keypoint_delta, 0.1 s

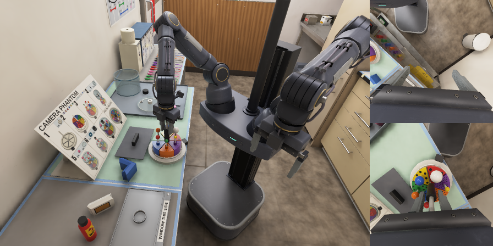R -57 625 712, 0 100 -1, 82 -1 -57, 34. L 262 451 398, 0 100 0, 64 0 -77, 110. Base. Camera 758, 2 63 77, 100 -4 0

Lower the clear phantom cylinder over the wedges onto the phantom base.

R500500500496499502504499497 L500500500500499500500500500 B500500500
